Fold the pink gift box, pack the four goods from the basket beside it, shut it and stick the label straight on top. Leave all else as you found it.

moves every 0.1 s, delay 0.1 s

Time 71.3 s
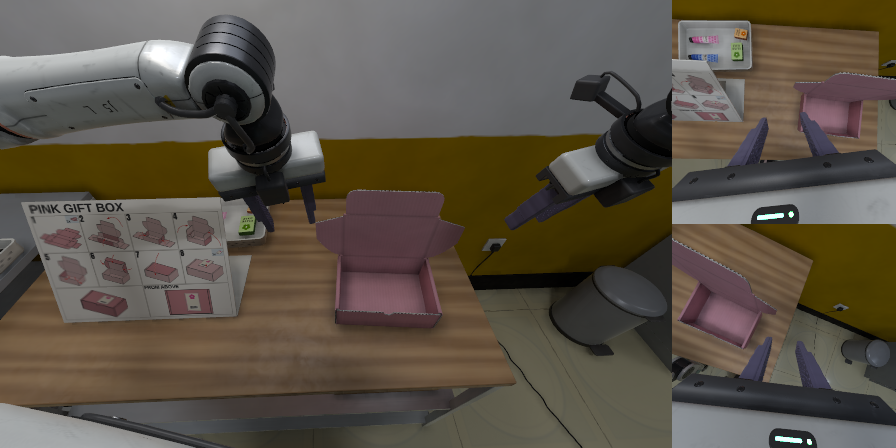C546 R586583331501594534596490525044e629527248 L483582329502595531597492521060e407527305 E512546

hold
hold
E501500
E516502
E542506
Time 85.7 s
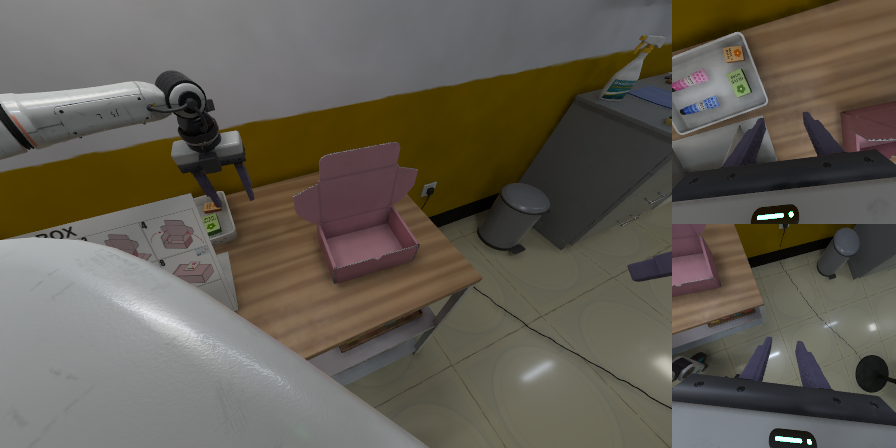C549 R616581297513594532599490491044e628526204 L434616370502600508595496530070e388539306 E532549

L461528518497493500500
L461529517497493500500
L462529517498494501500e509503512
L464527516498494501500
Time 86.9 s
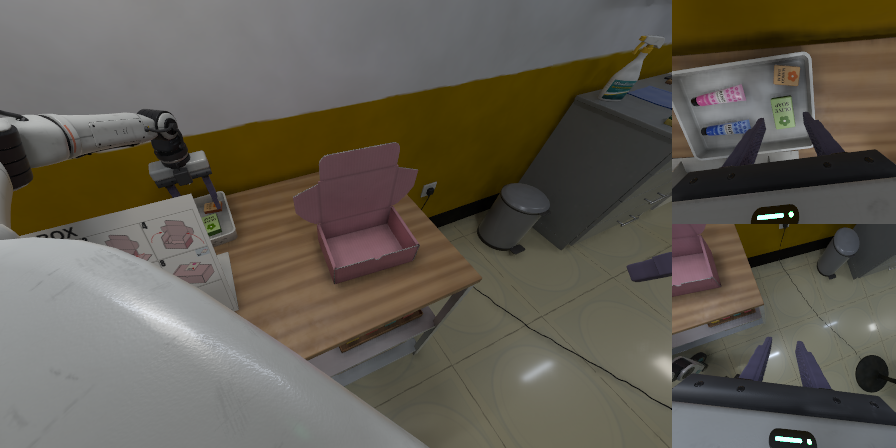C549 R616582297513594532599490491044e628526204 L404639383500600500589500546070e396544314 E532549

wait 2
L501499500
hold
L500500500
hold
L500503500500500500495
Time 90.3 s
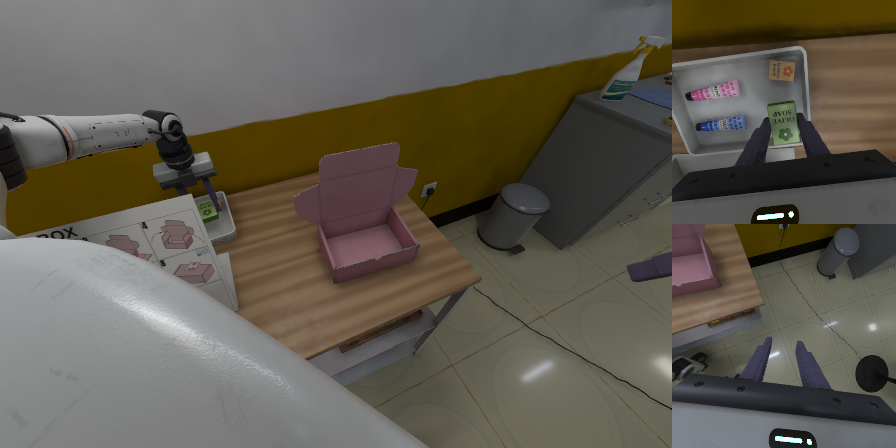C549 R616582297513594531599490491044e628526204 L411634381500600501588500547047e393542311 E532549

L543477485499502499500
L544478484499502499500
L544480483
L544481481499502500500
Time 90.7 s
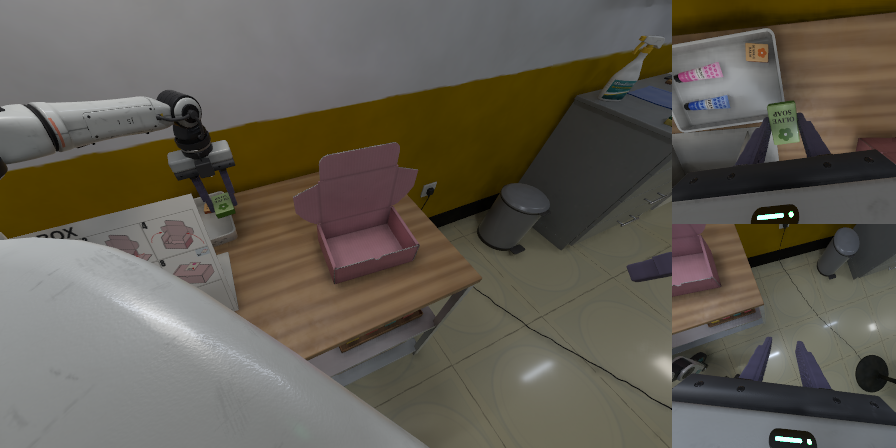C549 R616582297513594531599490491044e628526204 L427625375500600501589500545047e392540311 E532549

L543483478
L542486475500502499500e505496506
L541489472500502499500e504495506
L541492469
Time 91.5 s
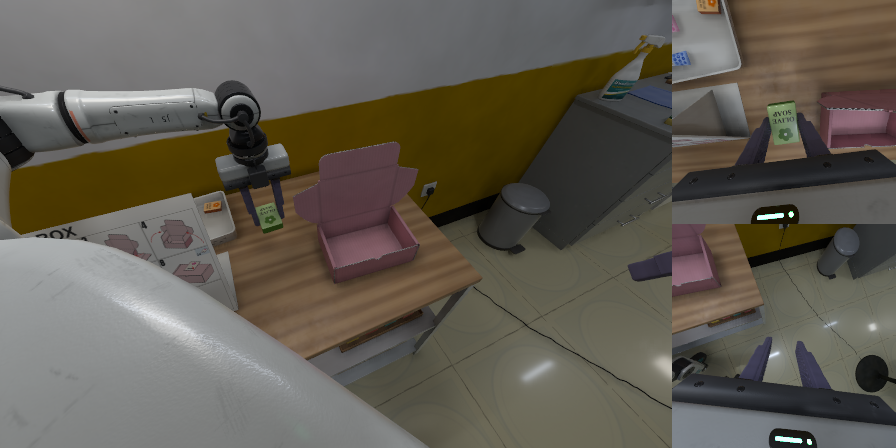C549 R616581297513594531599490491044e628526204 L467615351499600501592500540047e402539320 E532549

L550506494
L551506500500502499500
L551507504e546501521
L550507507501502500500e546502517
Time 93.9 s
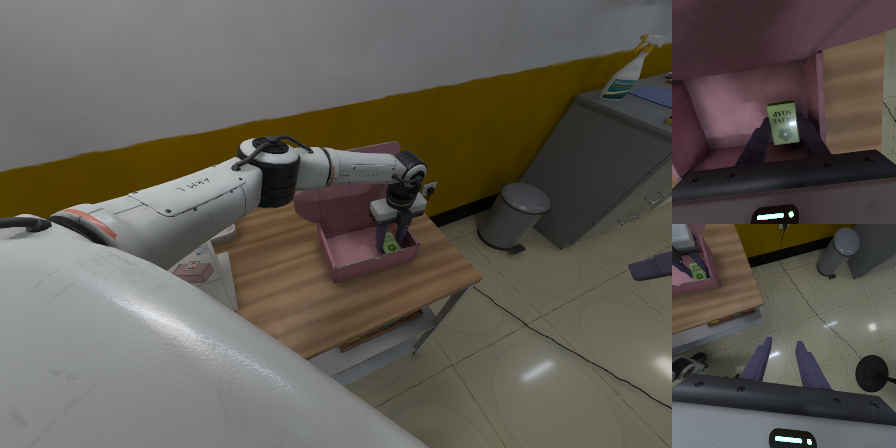C549 R616581297513594531599490491044e628526204 L540653360500600500595500532047e479561325 E532549

hold
hold
hold
hold
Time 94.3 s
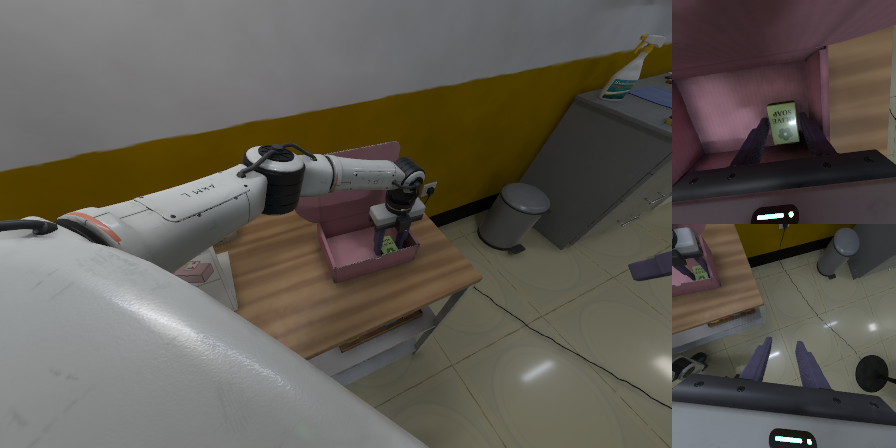C549 R616581297513594532599490491044e628526204 L540655360500600500595500532056e479562324 E532549

hold
hold
L500478500
L500455500
L499446500
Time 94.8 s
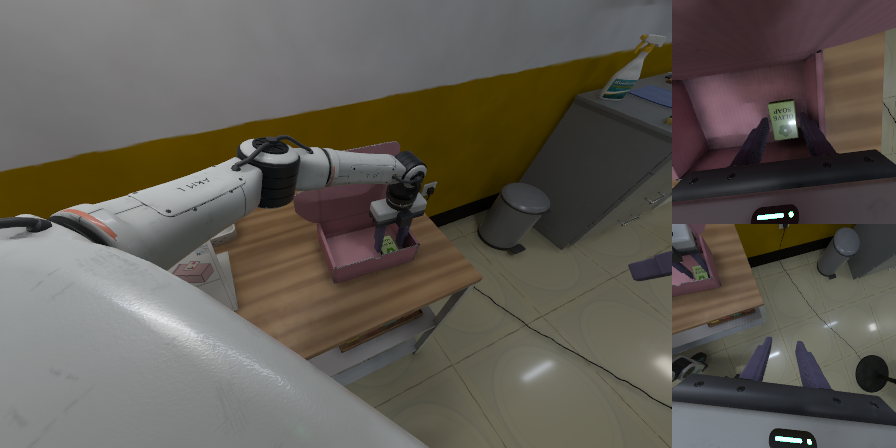C549 R616581297513594531599490491044e628526204 L540645361500600500595500532056e475556328 E532549

L494450498500500500503
L479462494501501501500
L463476490501501501505
L454486487501500501500
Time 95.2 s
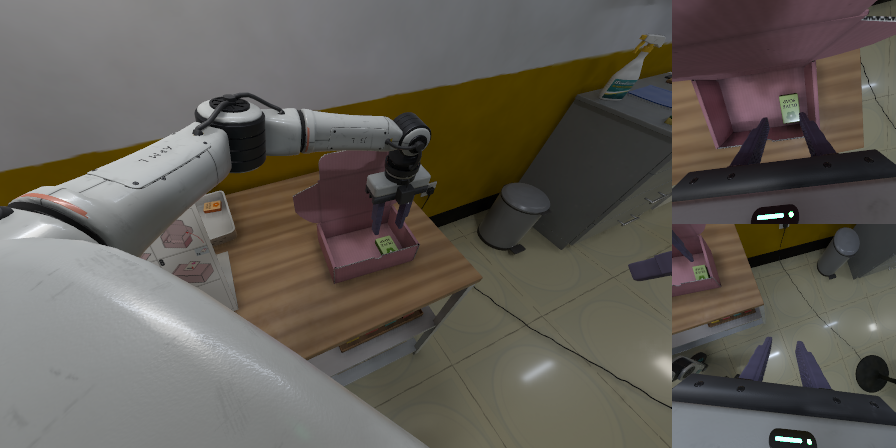C549 R616581297512594532599490491044e628526204 L531628358500600502595499532061e461547333 E532549

L450491486501500501503
L449494486501501501500
L449495487501501501503
L449495487501500502500
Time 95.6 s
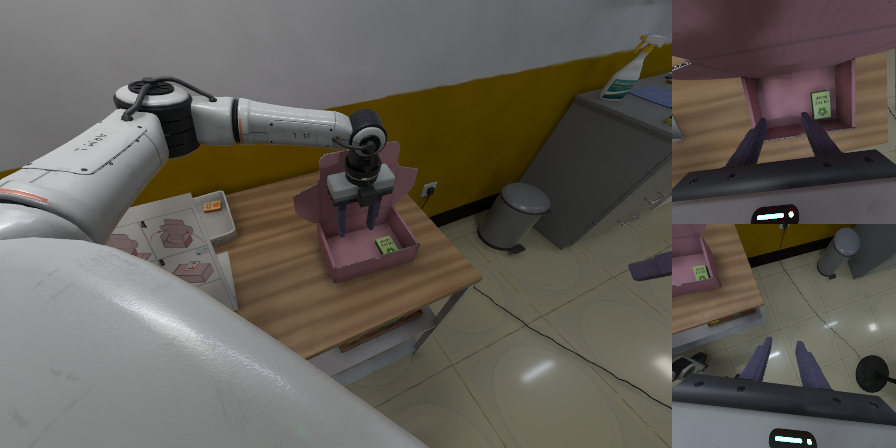C549 R616581297512594532599490491044e628526204 L512624353500600505595499531067e442544334 E532549

L449494489501500502503
L449494492502501501500
L447494495502501501504
L447495500501500502500
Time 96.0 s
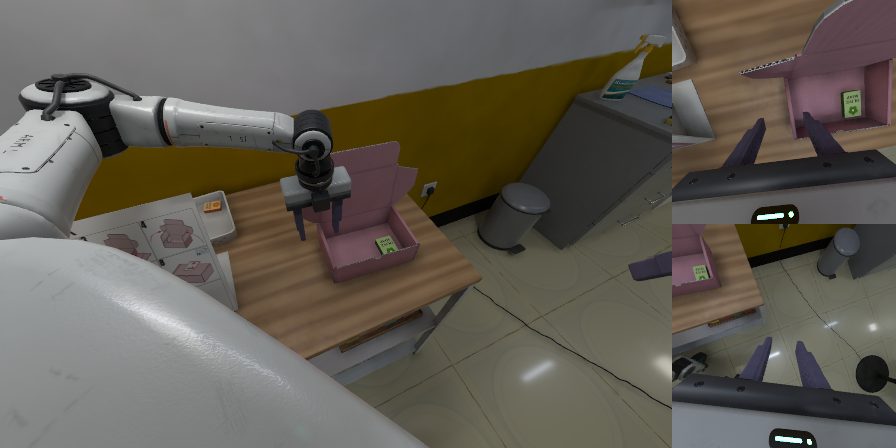C549 R616581297512594532599490491044e628526204 L489621348499600509595498530074e420541329 E532549

L448495506502500502500
L450495512502501502500
L452495518502501501500
L455496526502500501500
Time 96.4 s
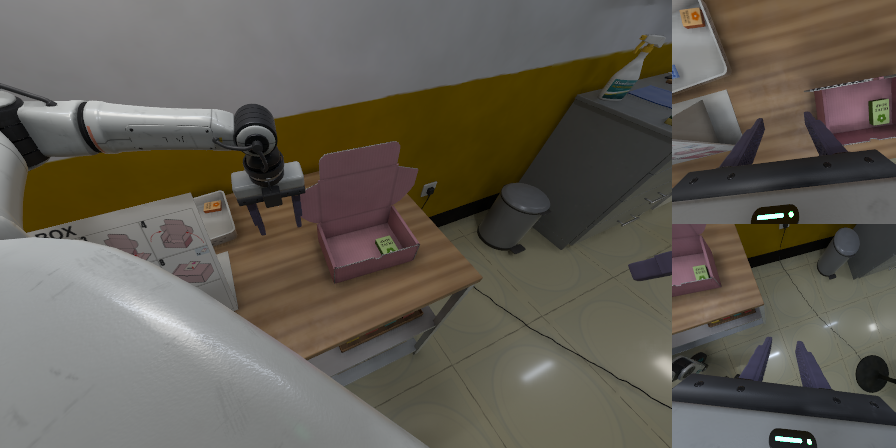C549 R616581297512594532599490491044e628526204 L464619353497599513596499529074e397539316 E532549

L458497531502500502500
L462498536502500502500e489495491
L464499538503500501500
L464501539503501501500
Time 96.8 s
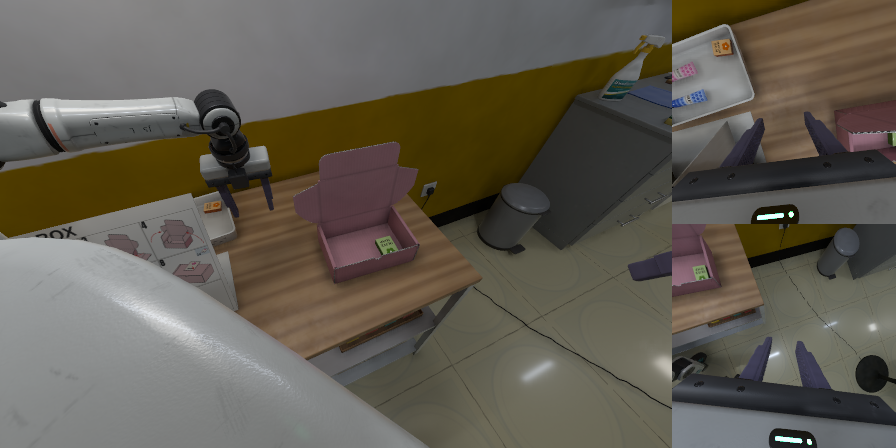C549 R616581297513594532599490491044e628526204 L448618366496599515596499529074e393539311 E532549

L463505537503501501500
L462507536503500501500
L461510534503500501500
L460514530503500501500
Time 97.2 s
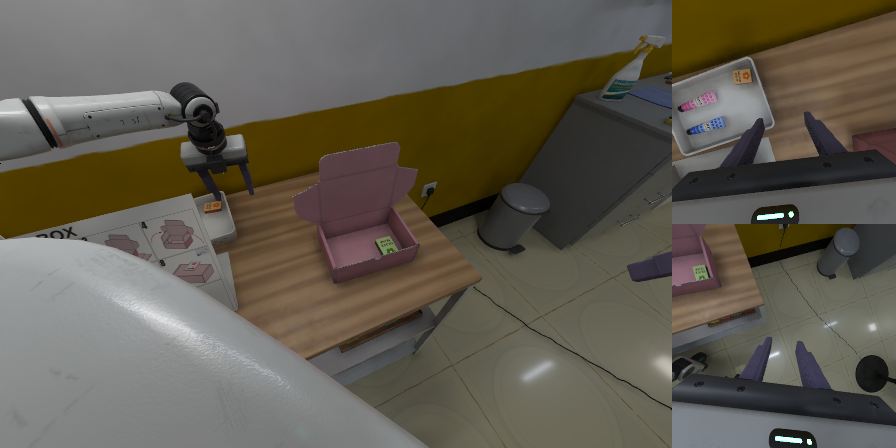C549 R616581297513594532599490491044e628526204 L429621384495598519596499528074e392539310 E532549

L459518527503500501500
L459522523503501501500
L460525520503501501500
L462525518503500501500
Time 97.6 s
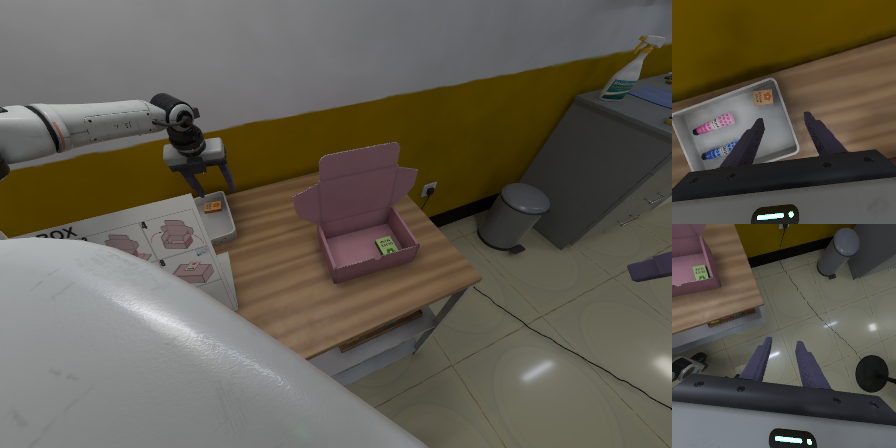C549 R616581297513594532599490491044e628526204 L411631395494597522596500527074e393541312 E532549

L465522516503500501500
L478514510
L490507505
hold
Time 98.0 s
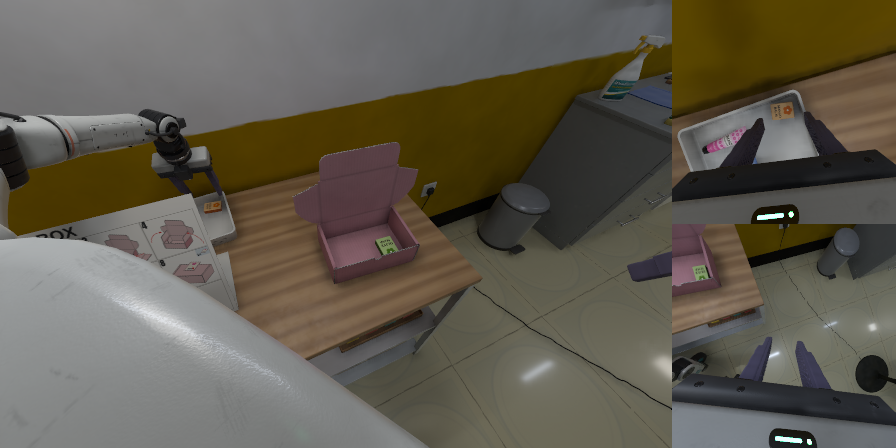C549 R616581297513594532599490491044e628526204 L400637399494597525596499527074e396544314 E532549

hold
hold
hold
L493512499500501500500
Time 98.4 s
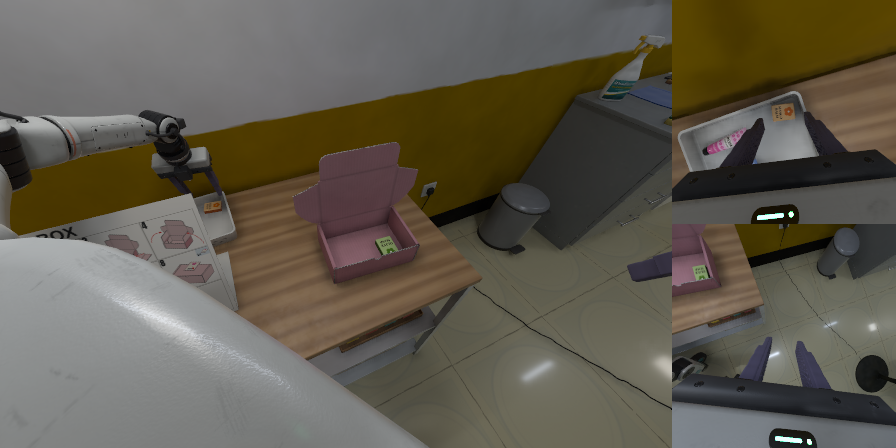C549 R616581297513594532599490491044e628526204 L400637400493597525596500527074e396544314 E532549

L486524500e507505505
L490526502500501500500
L497521505
L501518505
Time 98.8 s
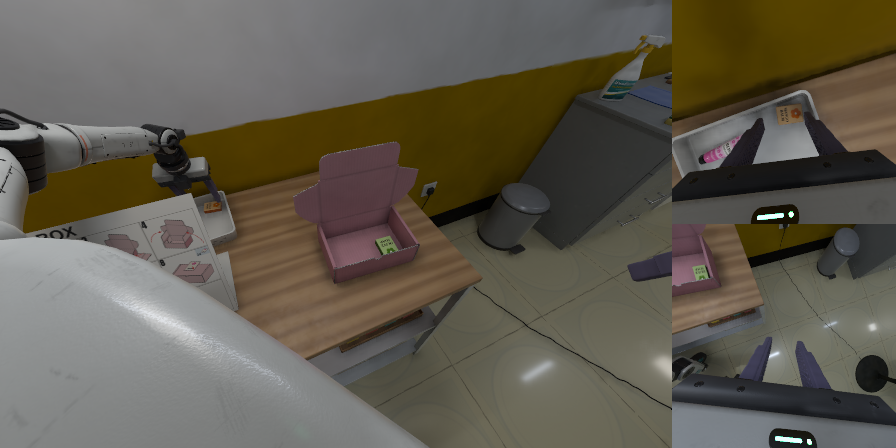C549 R616581297513594532599490491044e628526204 L396647400494597525597500525074e400548317 E532549

L503515505
L502514504
L500513504
L499507502
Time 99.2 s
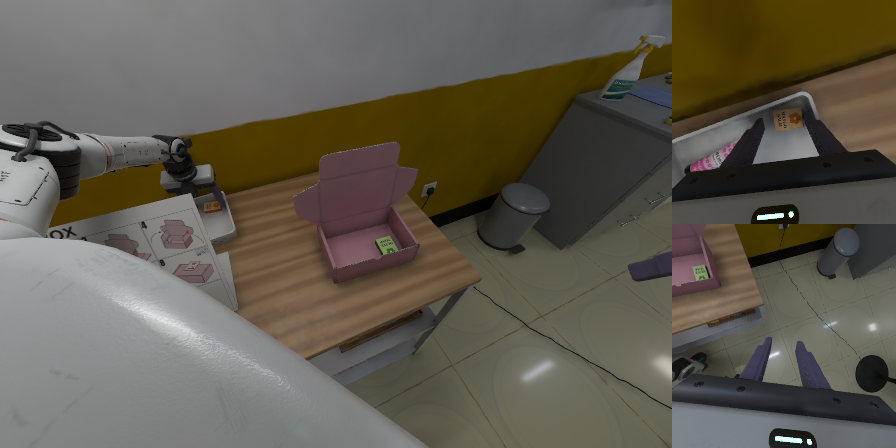C549 R616581297513594532599490491044e628526204 L397654402494597525597500525074e405553320 E532549

hold
hold
L500500501500500500495
hold
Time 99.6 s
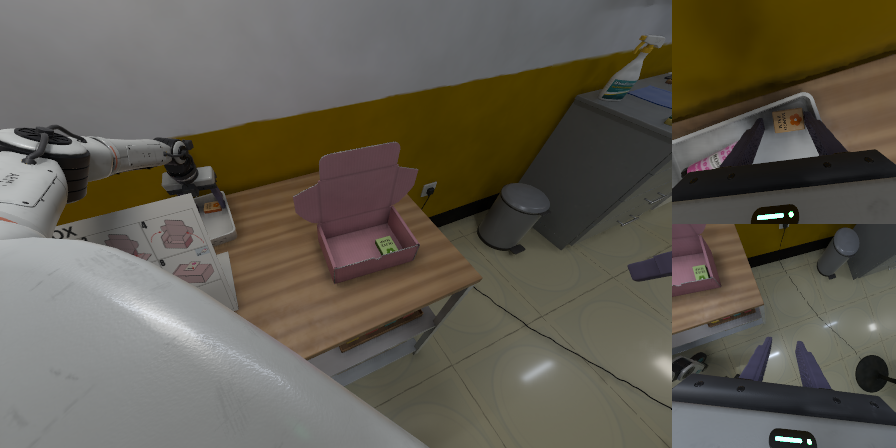C549 R616581297513594532599490491044e628526204 L397654402494597525597500525074e405553320 E532549

hold
hold
hold
L500500500500500500495
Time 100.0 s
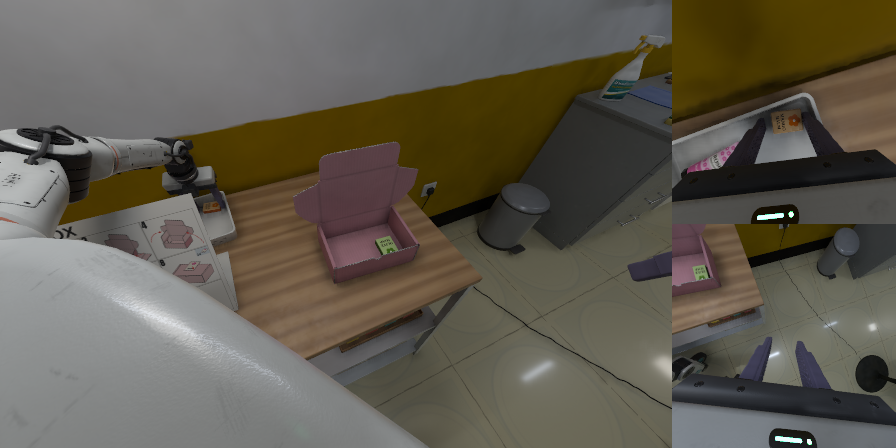C549 R616581297513594532599490491044e628526204 L397654403494597525597500525069e406553320 E532549

hold
L500500500500500500495
hold
L500500500500500500495
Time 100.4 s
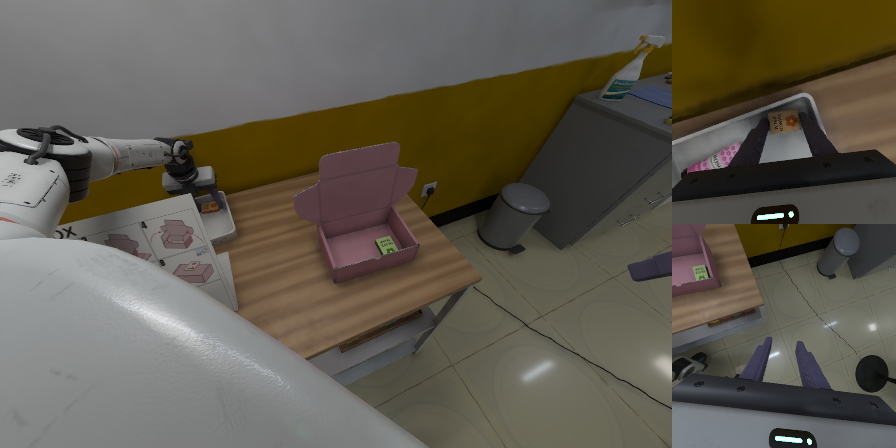C549 R616581297513594532599490491044e628526204 L397654403494597525597500525059e406553320 E532549

hold
L500500500500500500495
hold
hold
L500500500500500500505
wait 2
L501478496
L503457491
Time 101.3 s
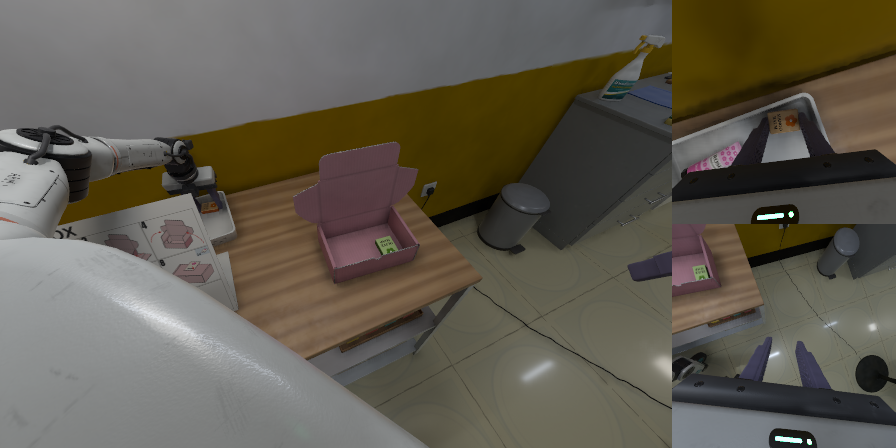C549 R616581297513594532599490491044e628526204 L397654402494597525597500525054e406553320 E532549

L509451487500500500500
L519456486
L529463484
L536469483499499500500
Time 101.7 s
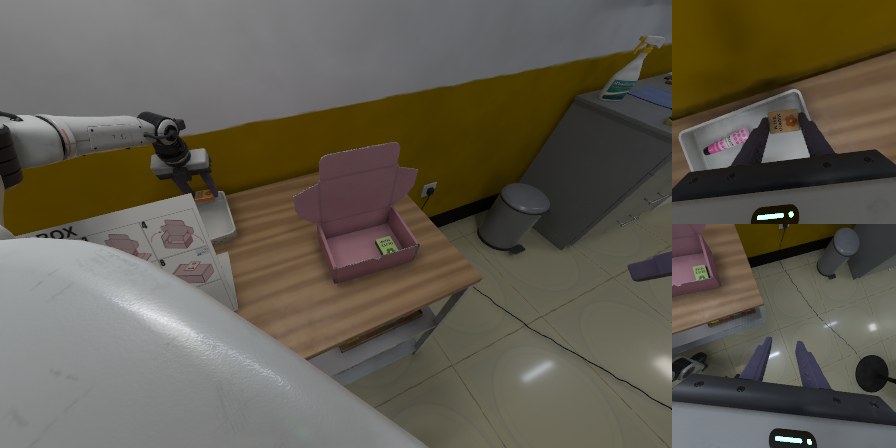C549 R616581297513594532599490491044e628526204 L401635398494596526597500525054e394542312 E532549

L539472482
L540475480
L541479476
L542483473
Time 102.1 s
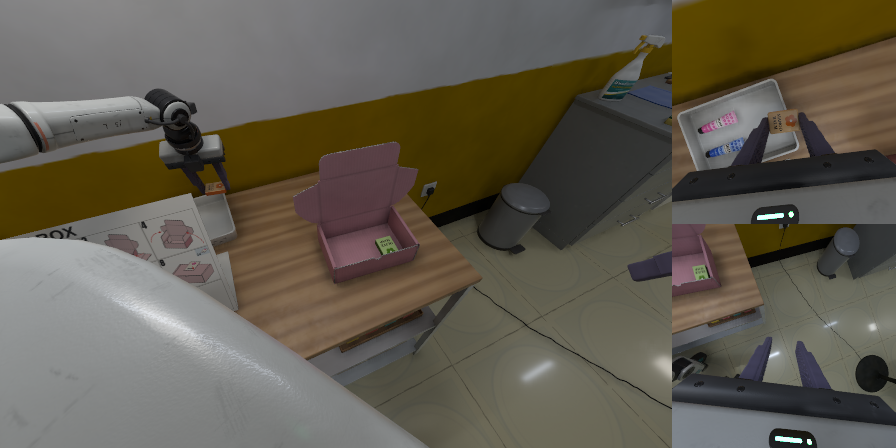C549 R616581297513594531599490491044e628526204 L418622390493596525597500526054e389539308 E532549

L541488471500499500500
L540492469
L539495467499499499500
L539497465
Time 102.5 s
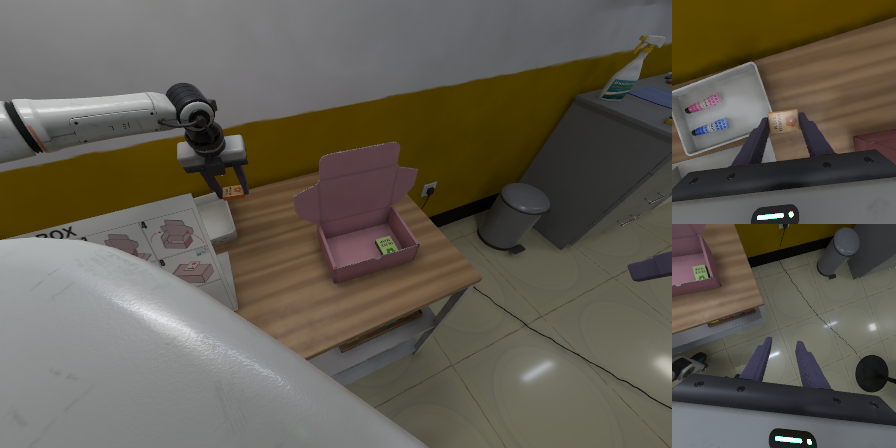C549 R616581297513594531599490491044e628526204 L438616375492596526596500527054e389538307 E532549

L539499465
L538500466499499500500e511499513
L540502468e516498518
L543503472e523500522
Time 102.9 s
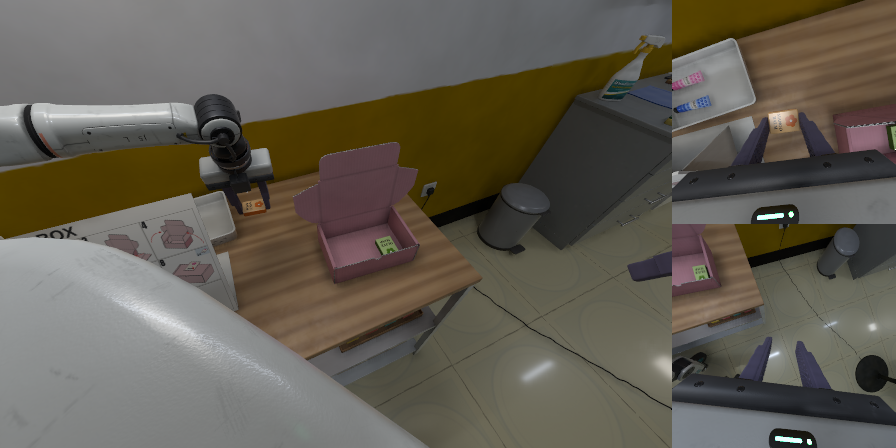C549 R616581297513594531599490491044e628526204 L453616362492596525596500528054e392539311 E532549

L546504479e530502526
L548505486
L550506493500499500500
L551506500
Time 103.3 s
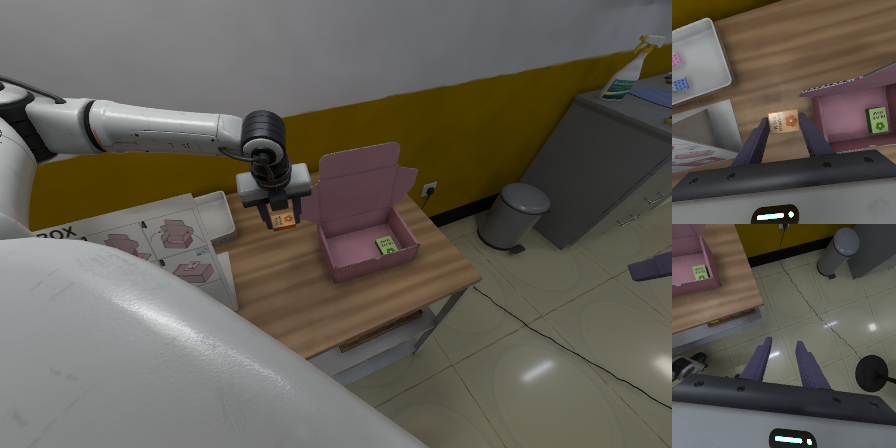C549 R616581297513594531599490491044e628526204 L473617352492597525596500529054e406539322 E532549

L550506507500499499500
L549507513
L547507519500500499500
L546507522
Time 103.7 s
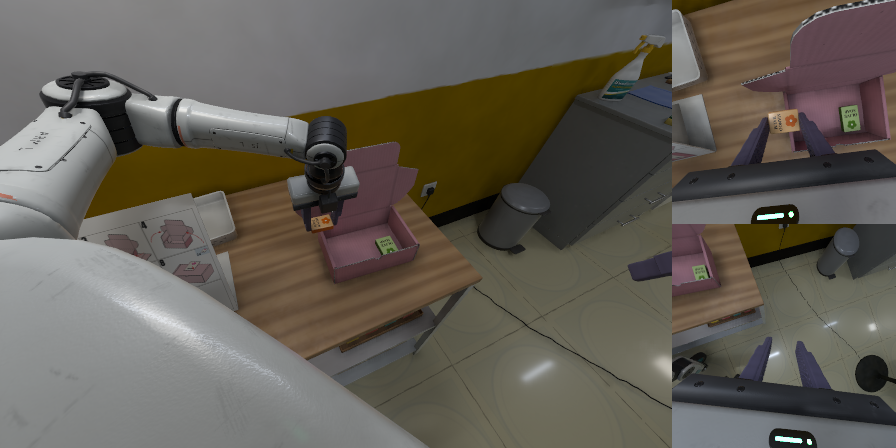C549 R616581297513594531599490491044e628526204 L498620356492597524595501531054e433542333 E532549

L545507524
L545507525501500499500
L545507525501499499500
L544508525
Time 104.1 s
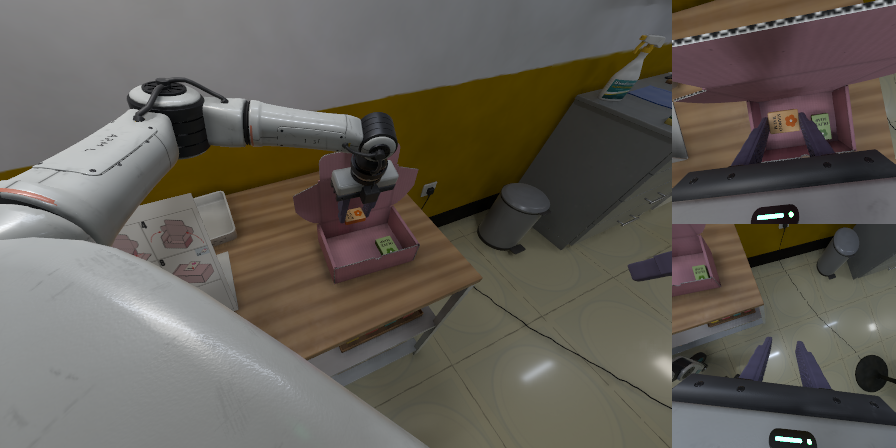C549 R616581297513594531599490491044e628526204 L519624366491597524595501532054e455545334 E532549

L538515522
L530521518
L517515512
L505506505
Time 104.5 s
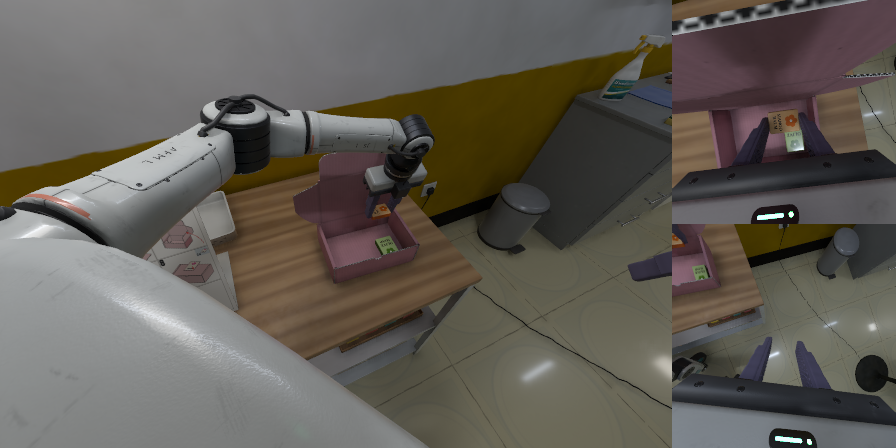C549 R616581297513594531599490491044e628526204 L533630374491597523595501532054e470549331 E532549

hold
hold
hold
hold
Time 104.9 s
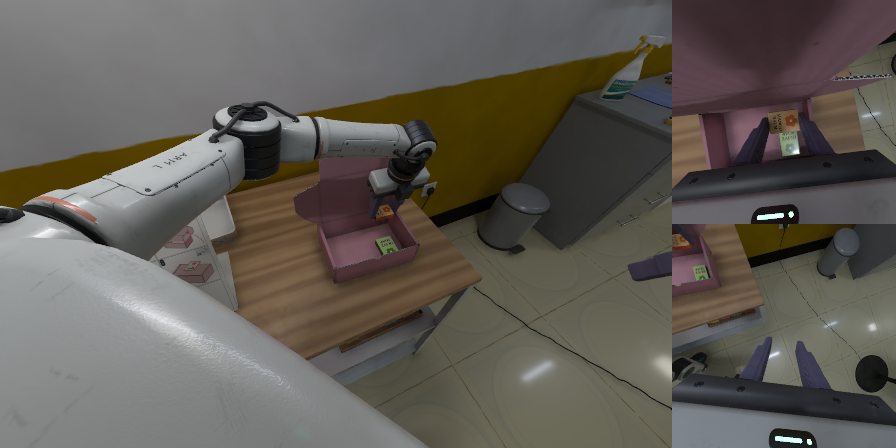C549 R616581297513594532599490491044e628526204 L534631375492597524595500532054e472550330 E532549

L499518501
L499536501
L500544500
L501540500
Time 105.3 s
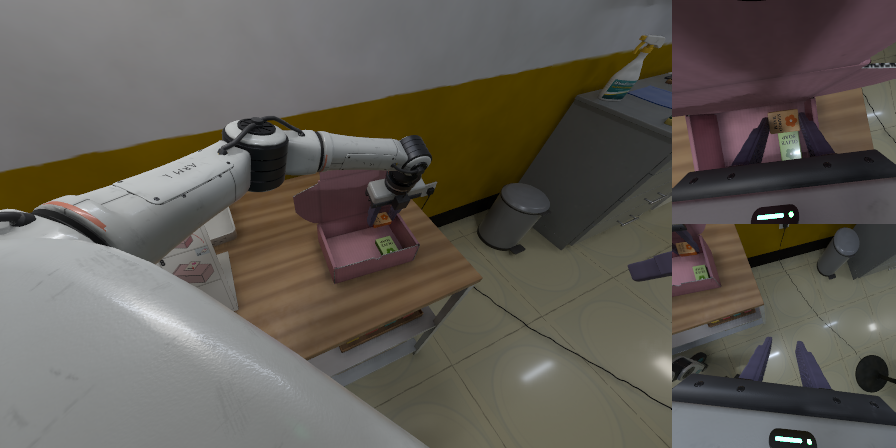C549 R616581297513594531599490491044e628526204 L534644375492597524595500532054e475557328 E532549

L500531499
L500521500501500500510
L500510501501500500509
L500503500500500500500
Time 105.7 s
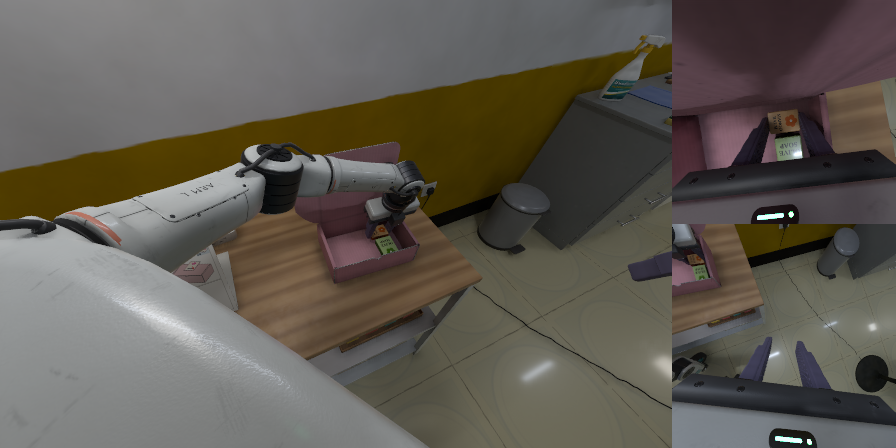C549 R616581297513594531599490491044e628526204 L534654375492597525595500532054e478562325 E532549

hold
hold
hold
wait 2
L501477500
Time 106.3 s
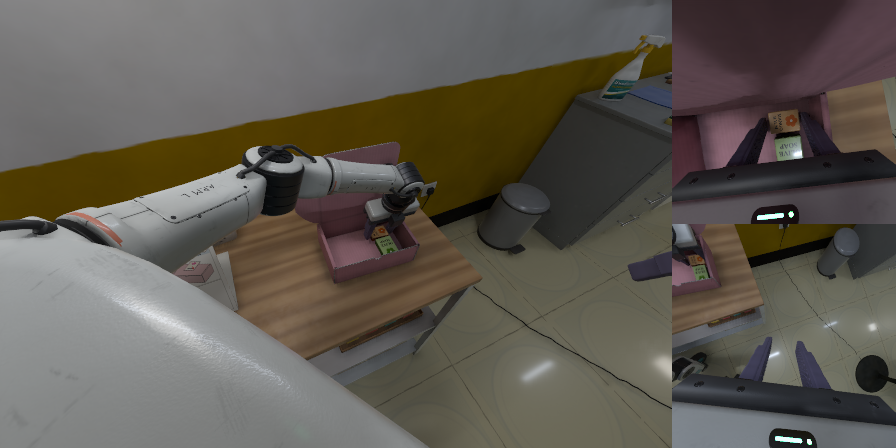C549 R616581297513594532599490491044e628526204 L534654375492597525595500532063e478562325 E532549

L500454500
L498445499
L493450495500499500500
L479463487500494499500
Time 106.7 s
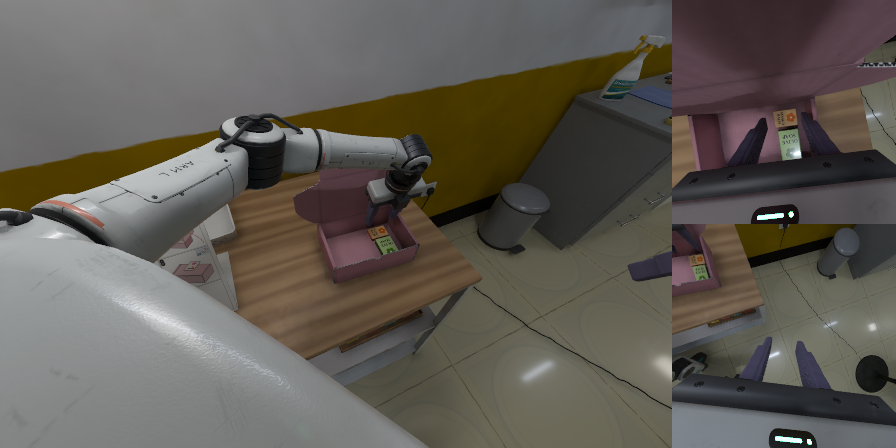C549 R616581297513594532599490491044e628526204 L534635375492596525595499532063e473553329 E532549

L464476478500489499496
L456485474500487499500
L454490473500487498495
L454491472499487498500
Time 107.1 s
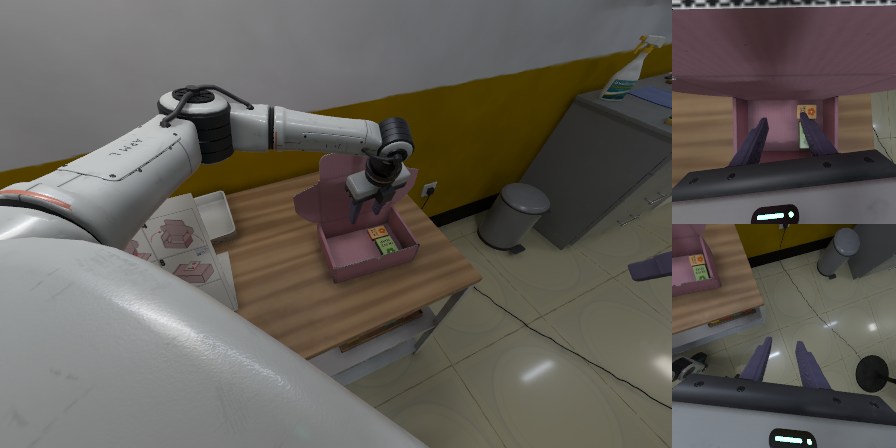C549 R616581297512594532599490491044e628526204 L515625364491596525587496548058e449546335 E532549

L454491472499487499500
L452492473500487499500
L451492476500486499495e457491492
L450492480500485499500e457491489
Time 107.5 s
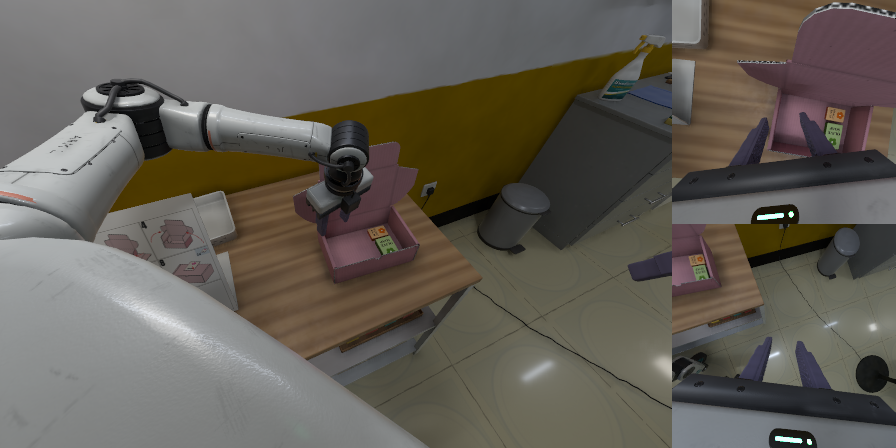C549 R616581297512594532599490491044e628526204 L497621353489596525578493562053e433544333 E532549

L449492485500484499500
L446493493499484499500
L446492502500484498500
L448494512500483498500
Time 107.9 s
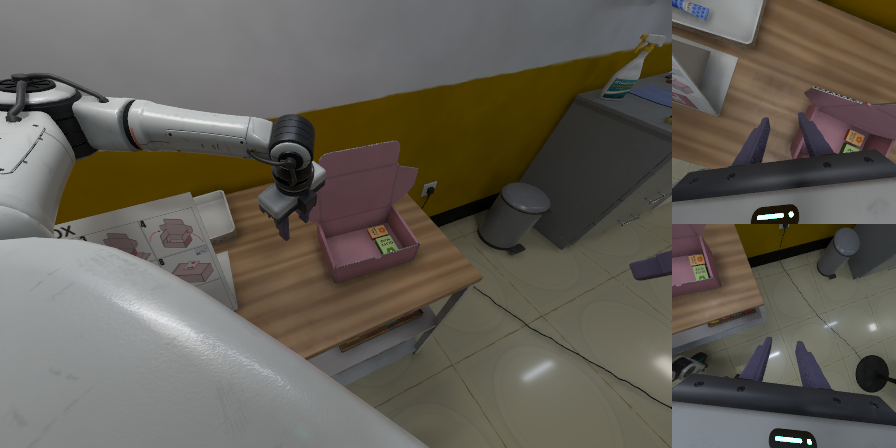C549 R616580297513594532599490491044e628526204 L472616349486597522558490581053e407540323 E532549

L452495520500484499500
L456497528501486499500
L458498533501486499500
L460498536501486499500
